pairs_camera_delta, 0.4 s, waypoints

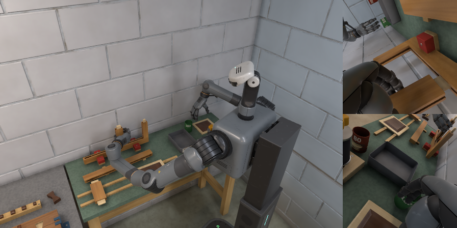R 212 10 1831, 21 78 59, -85 44 -29, 88, tips 17 -5 124, 28 99 125, 6 99 125, -17 99 121. L -316 132 1613, -49 -30 82, -87 26 -42, 37, tips 15 -18 123, 26 -71 125, 6 -73 124, -15 -73 121. Base. Camera 1180, 0 -82 -58

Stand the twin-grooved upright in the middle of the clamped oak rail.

R: position x=-1 y=+0 z=+1 rotation rx=+0.0 ry=+0.1 rz=-0.1 thumb thumb_x=+0 thumb_y=+0 thumb_z=+0 index index_x=+0 index_y=-1 index_z=+0 middle middle_x=+0 middle_y=+0 middle_z=+0 ring ring_x=+0 ring_y=+0 ring_z=+0 | L: position x=-3 y=+12 z=+6 rotation rx=-0.9 ry=+0.2 rz=-0.4 grip=-14 thumb thumb_x=+5 thumb_y=-42 thumb_z=-15 index index_x=-2 index_y=+22 index_z=-6 middle middle_x=+0 middle_y=+14 middle_z=-4 ring ring_x=+0 ring_y=+8 ring_z=-3 | base forward=+0 left=+0 turn_left=+0.0
